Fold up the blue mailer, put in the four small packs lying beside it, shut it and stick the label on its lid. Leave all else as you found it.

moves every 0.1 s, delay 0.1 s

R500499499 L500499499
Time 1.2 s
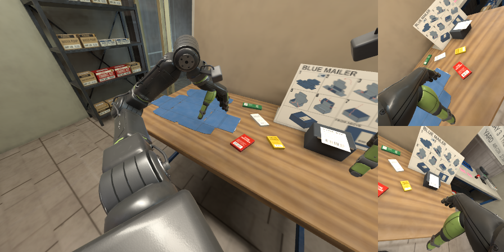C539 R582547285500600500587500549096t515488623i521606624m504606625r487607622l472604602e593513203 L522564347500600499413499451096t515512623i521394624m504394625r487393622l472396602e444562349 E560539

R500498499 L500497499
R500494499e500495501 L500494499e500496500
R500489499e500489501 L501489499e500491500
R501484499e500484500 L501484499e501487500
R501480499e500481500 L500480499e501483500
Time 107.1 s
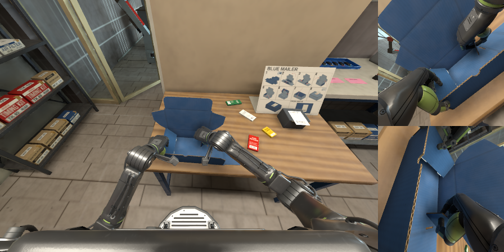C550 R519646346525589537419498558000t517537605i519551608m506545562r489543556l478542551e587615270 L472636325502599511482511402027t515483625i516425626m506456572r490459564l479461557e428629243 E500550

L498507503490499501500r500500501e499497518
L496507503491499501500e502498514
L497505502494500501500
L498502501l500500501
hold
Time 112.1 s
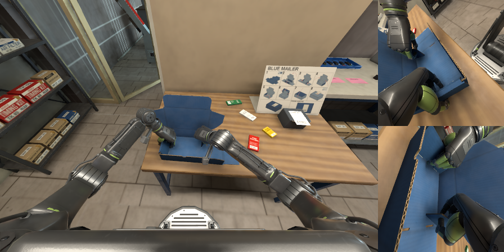C550 R519645345524590536419499558000t517537605i520550608m506545562r489543556l478542551e587615269 L471648338480598501402480507020t515479624i515433626m506456574r490459566l478461559e416609281 E500550

L501500499t501484496i502514496m500500497r500500497
Lt501484496m500500497r500500497
Lt502482495i501505499m500500497l500499498
Lt502480494i501505498m500500497r500500497
Lt502479493i501507498m500500497r500500497l500499498
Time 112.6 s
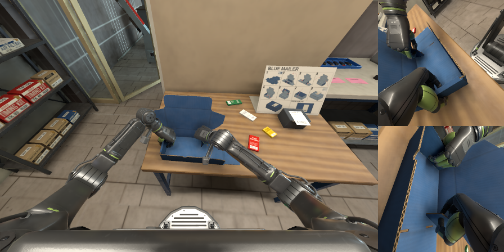C550 R520645345525590536419499558000t517537605i520550608m506545562r489543556l478542551e587615269 L471648338479598501402479507002t516469623i518449621m506456569r490458563l479460556e416609281 E500550

Lt502477492i501508497r500500497
Lt502476491i501509497r500500497
Lt502475491m500500499l500500499
Lt503474490i502510496
Lt503473489i502511495m500499499r500500498
Lt503472488
Lt503471488i502512494m500500499r500500498l500499499
Lt504470487i503513493m500500499
Lt504469486i503514493r500500498
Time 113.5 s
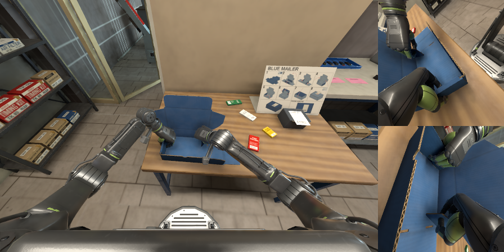C550 R520645345525590536419499558000t517537605i520550608m506545562r489543556l478542551e587615269 L471648338479598501403479507001t516468623i517450622m506456566r490457561l478459554e416609281 E500550

Lt504468486i503515493m500500499l500500499
Lt504467485i503515492
Lt504466484i503516491m500500499
Lt505465483i504517491r500500498l500500499
hold
L502499499t505463482i503518490m500500499
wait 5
Lt506463481m500500499r500500498l500500499
hold
hold
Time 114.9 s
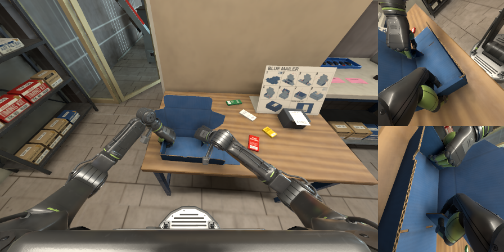C550 R520645345525590536419499558000t517537605i520550608m506545562r489543556l478542551e587615269 L471648338479598501403478507001t516468623i518450622m506455563r490455558l478458552e416609281 E500550

L502501499
L501503499
L501505499
L501507499t505464482i503517491r500501499
L500508499
L500509499
Lt503466484i505522486r500501499
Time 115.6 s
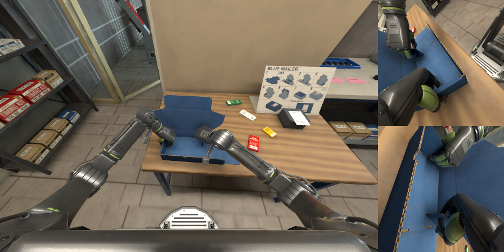C550 R520645346525590536419499558000t517537605i520550608m506545562r489543556l478542551e587615270 L471648339479598502403479507001t517468623i517451622m506455563r490455558l478458551e416609282 E500550

L500509499
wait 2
L500509499t503468486i504519489r500501499
L500510499t502472489i503514492
Lt501476491i502511494
Lt501478492i502509496r500501499
Lt501479493i501507497r500501499
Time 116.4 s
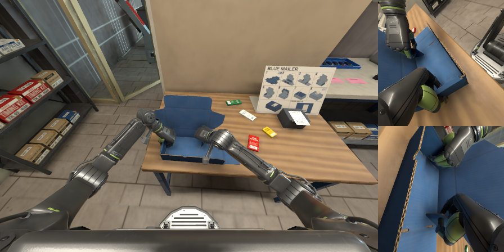C550 R520645346525590536419499558000t517537605i520550608m506545562r489543556l478542551e587615270 L471649339479598502402479506001t517470623i519452620m506455563r490456557l478458551e416610282 E500550

Lt501481494i499505498
Lt500481495
Lt500482495i499504499
Lt500486496i500502499
Lt500495499i500501500
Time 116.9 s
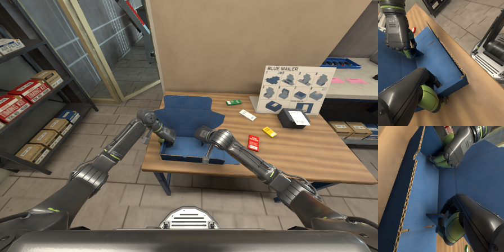C550 R520645346525590536419499558000t517537605i520550608m506545562r489543556l478542551e587615270 L471649339479598502402479506002t516471624i518452621m506455563r490456556l478458551e416610282 E500550

Lt501501500i501499500
Lt500503500i500497501r500500501
Li500497500
hold
hold
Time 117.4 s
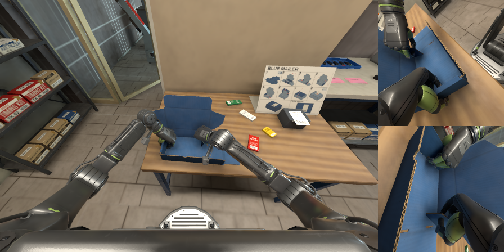C550 R520645346525590536419499558000t517537605i520550608m506545562r489543556l478542551e587615270 L471650338480598501402480507008t516475624i518449621m506455563r490456557l478458551e416610281 E500550

hold
Lt501500499
L499502498
L499501498i501500500
L500499499t498500501i497488504m500501511r500504509l501503509
L501498499t499495500i498492503m500501510r500504508l501502508
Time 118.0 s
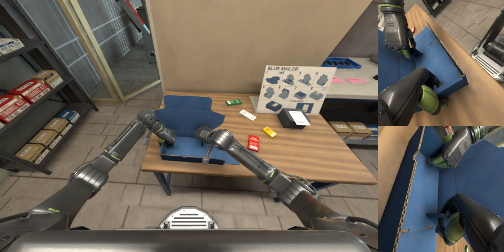C550 R520645345525590536419499558000t517537605i520550608m506545562r489543556l478542551e587615269 L471650338480598501402480507009t517475623i519448621m506455563r490456557l478459551e416610281 E500550

Lt499493500i498496502m500501506r500503505l501501505
Lm500500499r500500499l500499499
Lt500493499i500503499m500500497r500500497
Lm500500497r500500497l501500498
Lt500496499i499500500m500500497r500500497l501499498
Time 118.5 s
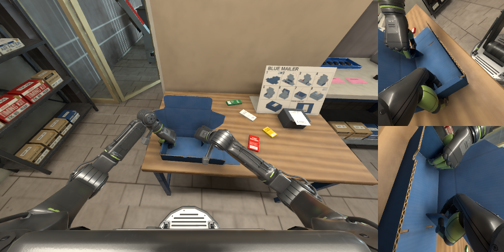C550 R520645345525590536419499558000t517537605i520550608m506545562r489543556l478542551e587615269 L472650338480598501402480507008t515473624i517443623m507456570r490459563l478460557e417610281 E500550

Lt499500501i498490503m500500505r500500502l500500502
Li499490502l500500502
L500498499t500501501i500499502r500501505l500501504
L498496499500499499500
L497494500500499498500r500501502
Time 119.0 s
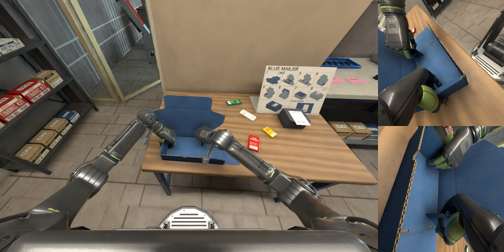C550 R520645345525590536419499558000t517537605i520550608m506545562r489543556l478542551e587615269 L471649338480598501402480507012t515475625i516439625m507457574r490459565l478461559e416610281 E500550

L498493500i500506500
L498494500500500498500i500506500
Lt500494499i500505499
Lt502479494i504518492m500500498r500500498l500500498
Lt503466487i506530483m500500497r500500497l501500497
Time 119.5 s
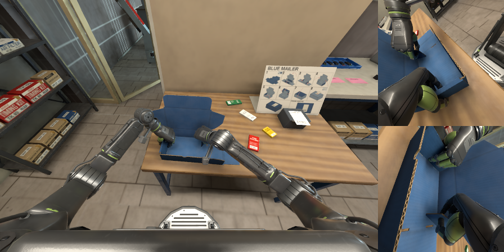C550 R520645345525590536419499558000t517537605i520550608m506545562r489543556l478542551e587615269 L471647338483599501402483506008t515473625i516444626m507456574r490459567l478461560e415609281 E500550

Lt505461482i507532480m500500497r500500497
Lt505462482i504524485m500500497r500500497l501499497
L501499499t505462482i505524485m500500497r500500497
L501500499m500500497r500500497l500500498
Lm500500497r500500497l500500498
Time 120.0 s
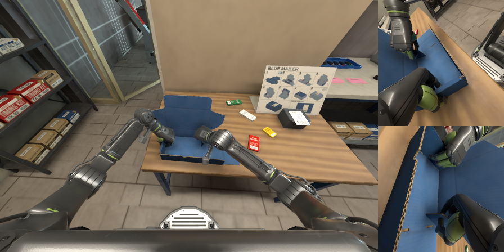C550 R520645345525590536419499558000t517537605i520550608m506545562r489543556l478542551e587615269 L471647338483599501402483507000t515469624i517452622m507456569r490458563l479460556e415609281 E500550

Lt506462481m500500497r500500497l500500498
hold
Lt506463482m500500497r500500497l500499498
hold
L500501500501499500500
L499504501501500502500t506462482i505523486m500499498r500499497l500499498
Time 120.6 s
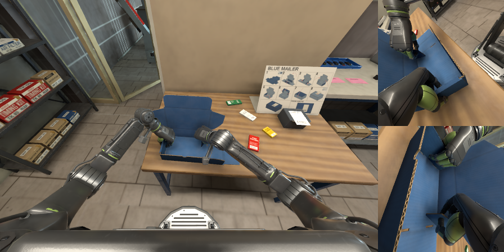C550 R520645345525590536419499558000t517537605i520550608m506545562r489543556l478542551e587615269 L471647338482598501402482507001t515470624i517452622m507456565r490456561l478459554e416609281 E500550

Rt505521486i504483487 L499507501501500503500
L499510501500500504500
L499512501500500505500
L499515500500500505500t504463483i506526483r500501498l500500499
L498516500500500505500
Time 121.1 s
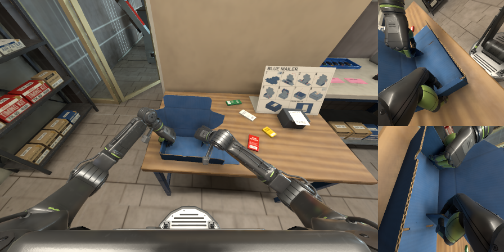C550 R520646346525590537419499558000t517537606i519551608m506545562r489543556l478542551e587615271 L471648339475597502403475507001t516470624i518453622m507455563r490456558l478458552e417609284 E500550

L498517500500500505500
L498518500499500505500
L497518500499500504500
L497518500499500504500
hold
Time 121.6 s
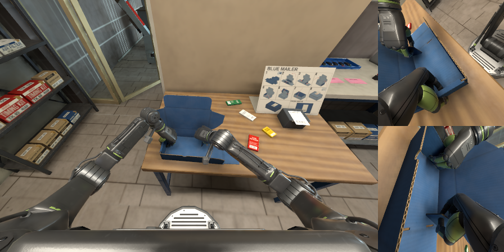C550 R520646346525590537419498558000t517537606i519551608m506545562r489543556l478542551e587615271 L471649340472596503404472506002t516471624i518453621m507455563r490456557l478458551e418609285 E500550

hold
L497515500499500502500t502476492i503515492
L497513500499500500500t500496499i500503499
L497510500499500499500t500502500i500498500
L498507500499500497500t500503500i499496501
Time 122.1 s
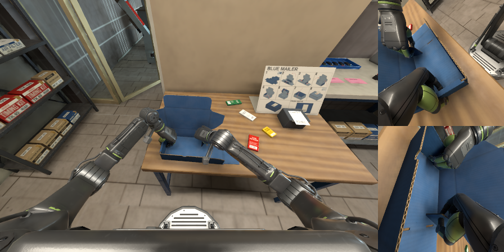C550 R520645346524590537419498558000t517537606i519551608m506545562r489543556l478542551e587615270 L471649339474597503404474506004t516473624i518454621m507455563r490456557l478458551e417609284 E500550

L498504500499500496500t500503500i499490502m500500502r500501501l500501501
L499499500499500496500i498485503m500499504r500501502l501502504
L500498499t500500501i498482503m500501506r500501503l500501503
Lt499499501m500501503r500503508l501502505
Lt499498501i499495501m500503505r500503508l500500503
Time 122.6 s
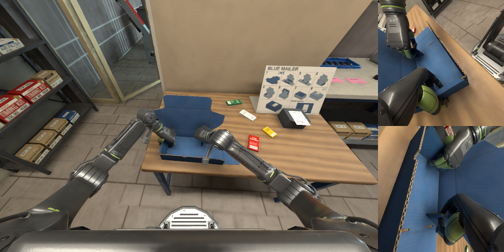C550 R519645345525590536419499558000t517537606i519551608m506545562r489543556l478542551e587615270 L471649339480598501402480507017t515477624i516435625m507456568r490458560l478460554e417609282 E500550

Lt499496500m499501506r500502508l501501505
Lt500490498i500505499m499500504r500500502l501501502
L499501499t502479494i502516495m500499499r500500498l501500500
Lt504469488i505528488m500500497l500500497
Lt505464484i506529485m500500497r500500497l501500497
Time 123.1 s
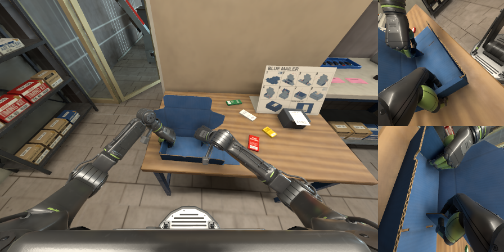C550 R520645345525590536419499558000t517537606i519551608m506545562r489543556l478542551e587615269 L471649339480598501402479507005t515470623i517444622m506456572r490459565l479460558e416609282 E500550

L500499499i503517491m500500497r500500497l500500498
Lt504465484i503517491m500500497l501499498
L499499499m500500497r500500497l500499498
Li503518490m500500497r500500497
Lt505466484m500500497r500500497l500500498
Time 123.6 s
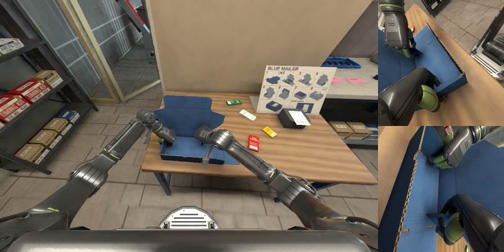C550 R520645345525590536419499558000t517537606i519551608m506545562r489543556l478542551e587615269 L470649339479598501403479508000t515468623i518450620m506456566r490457563l479459554e416609281 E500550

L499499499m500500497r500500497l500500498
L498500499
Lm500500497r500500497l500499498
L498499500
hold
Lm500500498r500499497l500500498
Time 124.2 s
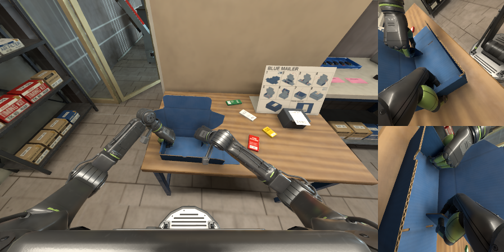C550 R519645345524590536419499558000t517537606i519551608m506545562r489543556l478542551e587615269 L470649339478598501403478508000t515468623i518450620m506455564r490456561l478458552e416609282 E500550

hold
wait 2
R501500500t503516490i503486490
R501499501t501506497i501495497
R500499502t500499500i500501500
R498499501t500497500i499503501
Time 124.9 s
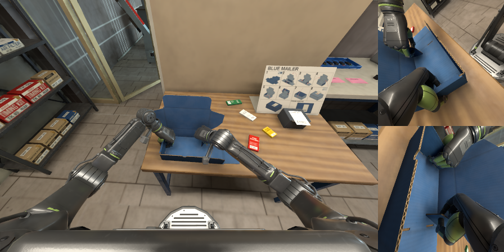C550 R520645346525590536419499558000t517537606i519551609m506545562r489543556l478542551e587615270 L470649339478598501403478508000t515467623i518450620m506454563r490455559l478458551e416609282 E500550

R497499501t500495500i499505500
R497497500t500484500i498521499m500498504r500498504l501498503
R497485499t498477505i496527502m500499509r500499503l500499503
R497471498t499479514i497531515m500501507r500498507l501498505
R497465497t500478517i498519516m500500506r500500504l500499503
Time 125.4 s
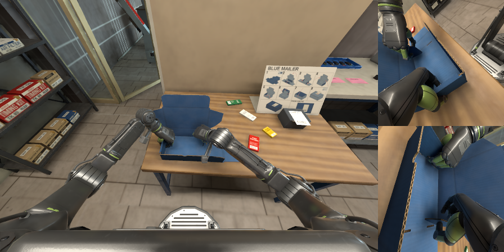C550 R518641346525590536419499558026t516517609i516574611m506543569r490542559l478541554e586614272 L470649339479598501403479507000t516467623i518450620m506454563r490455558l478458550e416609281 E500550

R496466495500500501500t501487513m500500504r500499503l500500502
R488472489501499503500t500494505i501503503r500500502l500500502
R478480482501499505500t499501501i500502501r500500502
R468489474502498508500r500500502 Lr500501499
R461493469503497510500r500500502l501500502
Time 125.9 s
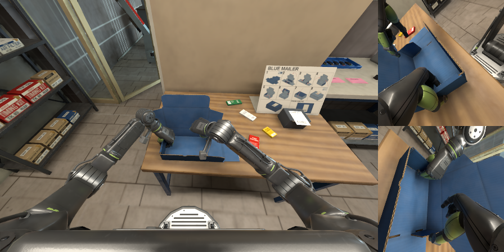C550 R511627340519591538418493557049t516503625i515591625m506544574r490541564l478540558e582614274 L470649339479598501402479507000t516467623i518450620m506455563r490455558l478458550e416609281 E500550

R459494467503497510500
R459495467502497510500r500499501
R460496468502496511500r500499501l500499501
R462497471503497510500
R468504478502498507500
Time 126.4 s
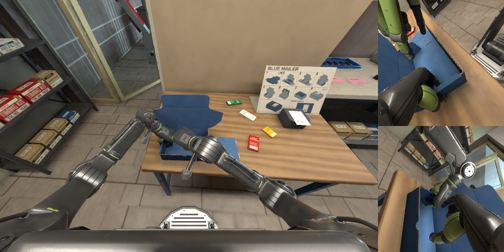C550 R488625324499590543418475551049t515503624i515591625m506544574r490540566l478539560e571622266 L470649339479598501402479507000t516467623i518450620m506455563r490455558l478458550e416609281 E500550

R473512486501498505500
R479519495
R484520501
R491513501
R497504500
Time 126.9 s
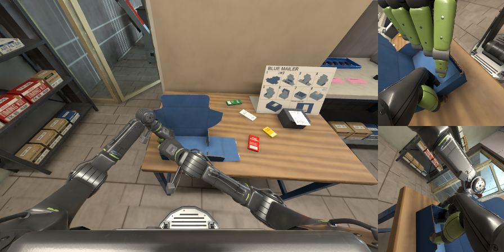C550 R476633320493590544419469550049t515503624i515591625m506544574r490540566l478539560e564626262 L470649339479598501402479507000t516467623i518450620m506455563r490456558l478458550e416609281 E500550

R501500499
hold
hold
hold
hold
R501498499
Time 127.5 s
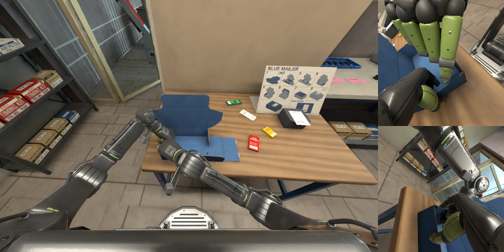C550 R475633320493590544419469549049t515503624i515591625m506544574r490540566l478539560e565626262 L470649339479598501402479507000t516467623i518450620m506455563r490456558l478458550e416609281 E500550

hold
hold
hold
R500502502499501498500
R500505505498502497500
R500506504498501497500
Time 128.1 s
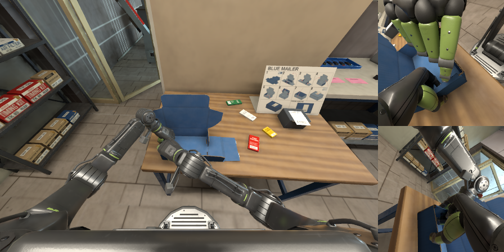C550 R475634321495590543419471550049t515503624i515591625m506544574r490540566l478539560e563625263 L470649339479598501402479507000t516467623i518450620m506455563r490456558l478458550e416609281 E500550

R501506501499499497500
R501505500499498497500
R502506500498498497500i501499500
Rt499500500i502498500
R501506500
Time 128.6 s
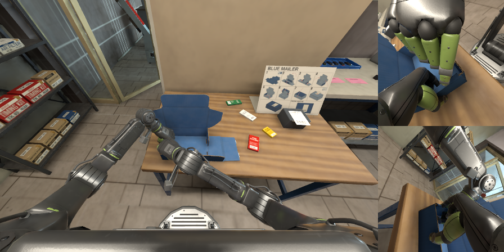C550 R475635322497591541417475549050t516503624i513593625m506544574r490540566l478539560e563625265 L470649339479598501402479507000t516467623i517450621m506455563r490456558l478458550e416609282 E500550

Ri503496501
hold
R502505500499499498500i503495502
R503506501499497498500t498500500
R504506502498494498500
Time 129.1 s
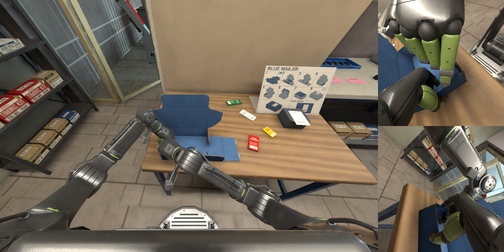C550 R475635322496591542416475548051t516502624i514593625m506544574r490540566l478539560e563625265 L470649339479598501402479507000t516467623i517450621m506455563r490456558l478458550e416609282 E500550

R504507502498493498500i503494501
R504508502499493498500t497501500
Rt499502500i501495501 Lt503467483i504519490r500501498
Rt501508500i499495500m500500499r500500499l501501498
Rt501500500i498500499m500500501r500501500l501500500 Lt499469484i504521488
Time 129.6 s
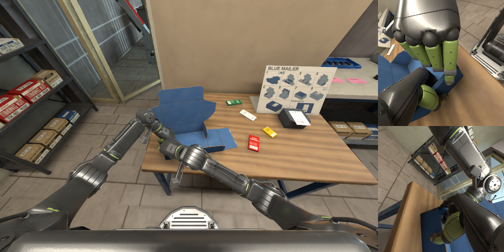C550 R476637323494591540412476540048t514504624i517590626m506544574r490540566l478539560e567623267 L470649339479598501402479507000t519465623i517447622m506454563r490456557l478458550e416609281 E500550

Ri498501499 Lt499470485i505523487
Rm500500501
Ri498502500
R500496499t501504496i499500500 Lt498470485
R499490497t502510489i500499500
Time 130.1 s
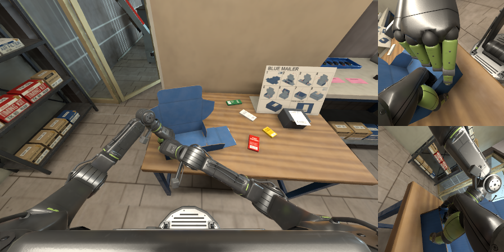C550 R476637323494591540412477540048t515504624i514591625m506544575r490541566l479539560e567623268 L470649339479598501402479507000t520465623i517447622m506454563r490457556l478458550e416609281 E500550

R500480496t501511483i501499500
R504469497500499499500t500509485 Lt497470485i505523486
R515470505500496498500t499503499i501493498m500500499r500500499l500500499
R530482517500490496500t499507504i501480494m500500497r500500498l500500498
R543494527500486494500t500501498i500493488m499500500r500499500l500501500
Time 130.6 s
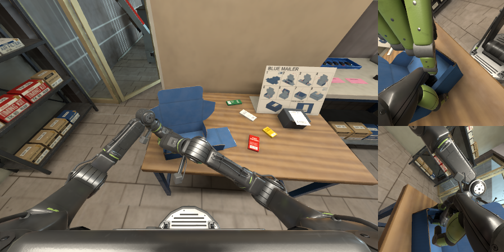C550 R480626324494591540409478536033t516517610i516586624m506544574r490541566l479539559e568620273 L470649339479598501402479507000t519465623i517447622m506454563r490457556l478458550e416609281 E500550

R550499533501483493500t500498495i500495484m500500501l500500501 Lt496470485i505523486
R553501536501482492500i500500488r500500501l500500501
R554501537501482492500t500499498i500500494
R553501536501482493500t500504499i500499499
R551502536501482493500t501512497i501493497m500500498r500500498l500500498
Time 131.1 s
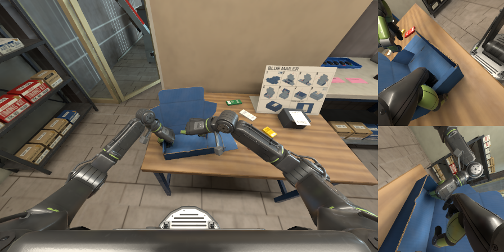C550 R510626344495591540400494501027t516518607i516576607m506544574r490540566l479539560e595599282 L470649338479598501402479507000t518465623i517447622m506454563r490457556l478458550e416609281 E500550

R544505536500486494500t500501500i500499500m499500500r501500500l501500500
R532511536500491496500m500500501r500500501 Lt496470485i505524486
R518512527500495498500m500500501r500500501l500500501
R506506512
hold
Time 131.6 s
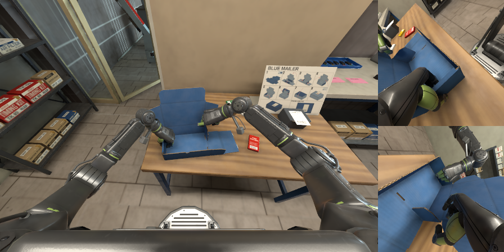C550 R525631360494592539401500485025t516519606i516575607m506544574r490540566l479539560e595594287 L470649338479598501402479507000t518465623i517447622m506454563r490457556l478458550e416609281 E500550

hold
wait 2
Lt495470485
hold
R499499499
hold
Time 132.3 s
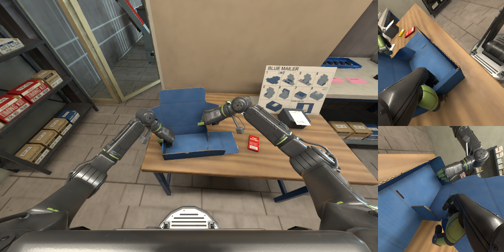C550 R525631360494592540401500486025t516519606i516575607m506544574r490540566l478539560e595594287 L470649338479598501402479507000t517466623i517448622m506454563r490457556l478458550e416609281 E500550

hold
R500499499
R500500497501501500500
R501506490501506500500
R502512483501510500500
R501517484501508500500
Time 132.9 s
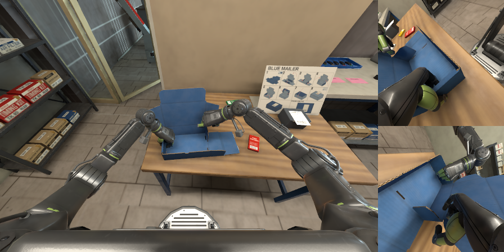C550 R525634356498591541400500494025t516519606i516575607m506544574r490540566l478539560e598596283 L470649338479598501402479507000t517466623i517448622m506454563r490457556l478458550e416609281 E500550

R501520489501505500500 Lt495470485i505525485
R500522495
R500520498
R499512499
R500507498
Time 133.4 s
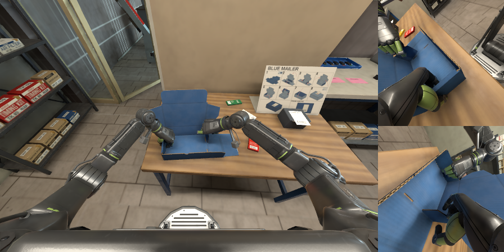C550 R525642354499591542400500498025t516519606i516575607m506543571r490540566l478539560e598599280 L470650338479598501403479507000t516467623i517449621m506454563r490456556l478458550e416609281 E500550

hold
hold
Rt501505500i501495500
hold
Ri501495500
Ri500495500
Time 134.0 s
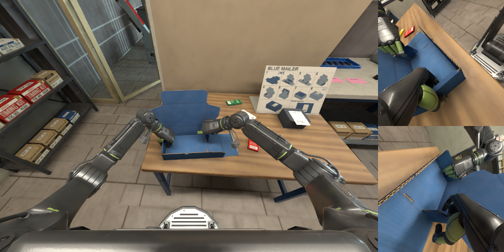C550 R525642354499591542400500498019t517523607i517571607m506543570r490540566l478539560e598600280 L470650339479598501403479507000t516467623i517449621m506454563r490456556l478458550e416609282 E500550

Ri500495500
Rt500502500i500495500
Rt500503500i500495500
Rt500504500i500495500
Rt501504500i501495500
